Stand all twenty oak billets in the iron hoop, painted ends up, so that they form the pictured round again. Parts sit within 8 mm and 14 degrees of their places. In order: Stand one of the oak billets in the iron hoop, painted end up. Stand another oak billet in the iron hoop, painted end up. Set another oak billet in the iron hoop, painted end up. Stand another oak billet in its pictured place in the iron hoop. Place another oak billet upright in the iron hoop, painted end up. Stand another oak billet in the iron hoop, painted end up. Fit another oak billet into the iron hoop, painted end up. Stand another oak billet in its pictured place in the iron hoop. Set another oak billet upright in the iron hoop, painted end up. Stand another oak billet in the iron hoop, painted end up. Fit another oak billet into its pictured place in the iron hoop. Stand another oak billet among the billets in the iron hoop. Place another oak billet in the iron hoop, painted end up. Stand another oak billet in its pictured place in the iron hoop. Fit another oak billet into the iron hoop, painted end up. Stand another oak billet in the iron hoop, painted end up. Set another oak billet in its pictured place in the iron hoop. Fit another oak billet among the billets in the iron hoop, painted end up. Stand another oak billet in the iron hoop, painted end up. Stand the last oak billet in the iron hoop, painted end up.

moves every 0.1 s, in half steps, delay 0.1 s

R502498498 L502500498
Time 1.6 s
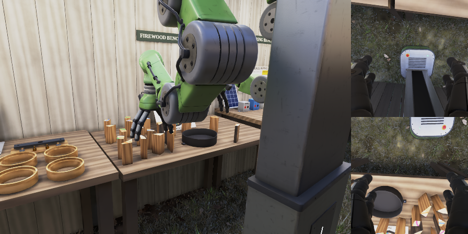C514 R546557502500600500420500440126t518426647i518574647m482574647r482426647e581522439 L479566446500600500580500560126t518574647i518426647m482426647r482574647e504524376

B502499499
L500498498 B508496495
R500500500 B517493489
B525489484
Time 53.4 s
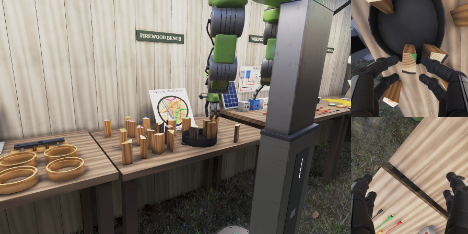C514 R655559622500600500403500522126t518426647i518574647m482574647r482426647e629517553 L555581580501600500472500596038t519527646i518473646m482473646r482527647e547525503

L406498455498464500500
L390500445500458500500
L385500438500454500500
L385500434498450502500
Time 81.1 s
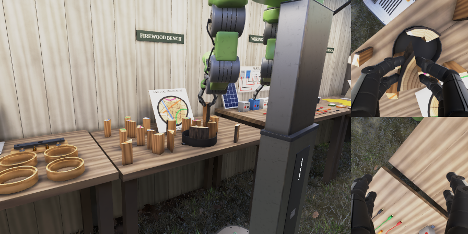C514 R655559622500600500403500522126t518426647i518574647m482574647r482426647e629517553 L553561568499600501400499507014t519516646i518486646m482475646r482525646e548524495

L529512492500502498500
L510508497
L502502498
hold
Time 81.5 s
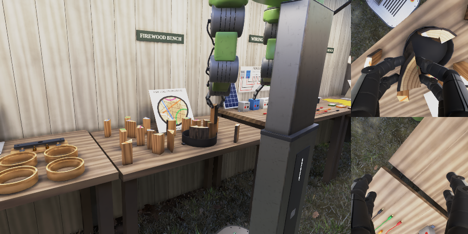C514 R655559622500600500403500522126t518426647i518574647m482574647r482426647e629517553 L559563568500600500400500509014t519516646i518486646m482475646r482525646e549526495

hold
hold
L501502496500498502500
L502508498502494502500
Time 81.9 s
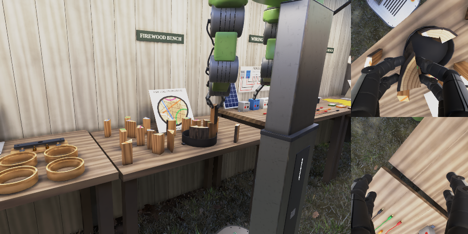C514 R655559622500600500403500522126t518426647i518574647m482574647r482426647e629517553 L559564568500600500400500508014t519516646i518486646m482475646r482525646e549526495

L500514498
L500518498e500506496
L500526496e499506494
L500534496
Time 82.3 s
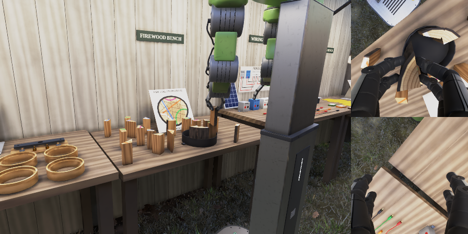C514 R655559622500600500403500522126t518426647i518574647m482574647r482426647e629517553 L559568568499600501400499506014t519516646i518486646m482475646r482525646e549528494

L500542496
L500546498
L502550498
L502548498
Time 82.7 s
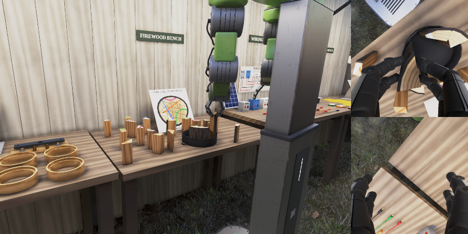C514 R655559622500600500403500522126t518426647i518574647m482574647r482426647e629517553 L560579568499600501400499506014t519516646i518486646m482475646r482525646e549533493

L502548498
L502548498502498502500
L502542500
L502536500
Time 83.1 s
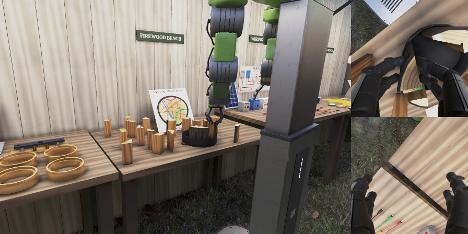C514 R655559622500600500403500522126t518426647i518574647m482574647r482426647e629517553 L560590568498600501400498505014t519516646i518486646m482475646r482525646e549536492

L500524498
L500516496t500490496i500514495m500515496r500483495
L500506498t500496499i500505499m500505499r500494499
Lt500501500i500499500m500499500r500501500
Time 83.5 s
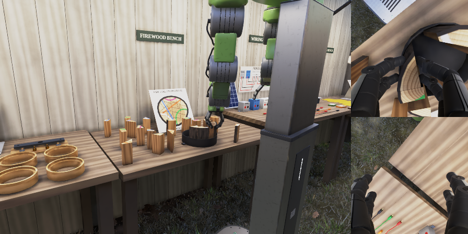C514 R655559622500600500403500522126t518426647i518574647m482574647r482426647e629517553 L560594568499600501400498505015t519516646i518485646m482474646r482525646e549537491

Lt500501500i500499500m500499500r500501500
Lt500502500i500498500m500498500r500502500
Lt500502500m500498500
Li500498500r500501500
Lm500500499
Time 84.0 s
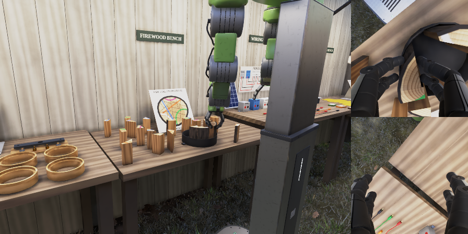C514 R655559622500600500403500522126t518426647i518574647m482574647r482426647e629517553 L560594569499600501400499505020t519519646i518483646m482471646r482528647e549537491

Lt500501500i500498500r500502500
Lt500510500i500489500m500495500r500507500
Li500489500m500495501
Lt500508500i500490500m500497501r500504500
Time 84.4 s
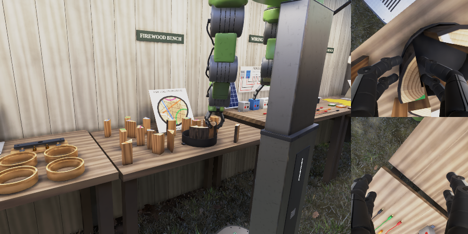C514 R655559622500600500403500522126t518426647i518574647m482574647r482426647e629517553 L560594568499600501400499505036t519527646i518475646m482469646r482533647e549537491

Lm500501500r500499500
Lm500502500r500497500
Lt500501500r500496500
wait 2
L500482496
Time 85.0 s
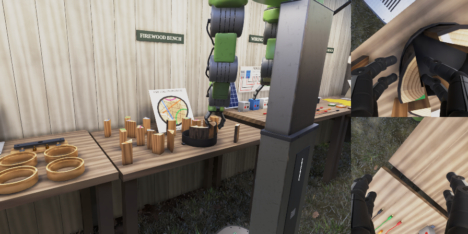C514 R655559622500600500403500522126t518426647i518574647m482574647r482426647e629517553 L560594568499600501400499505044t519530646i518470647m482469646r482531647e549537491

L500460496
L496440499500498500500
L486432498t500503500i500497500m500497500r500503500
L459452493498496500500
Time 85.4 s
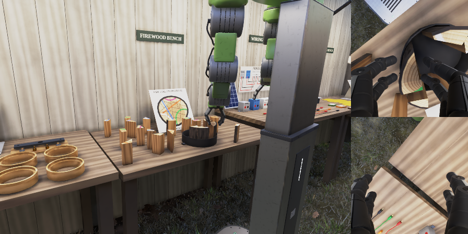C514 R655559622500600500403500522126t518426647i518574647m482574647r482426647e629517553 L559584568499600502400499505045t519530646i518470647m482469646r482530647e548535492

L428482489498494500500i500497500
L398496486500490500500
L377498485500486500500
L369500482498486500500
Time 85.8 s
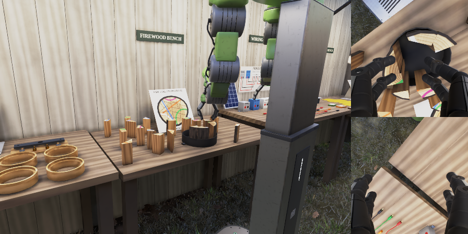C514 R655559622500600500403500522126t518426647i518574647m482574647r482426647e629517553 L542580566499600501400499499050t519533646i518467646m482467646r482533647e542534490

L367500482500486500500
L367498484500486500500
L369498484500486502500
L369500482498488502500
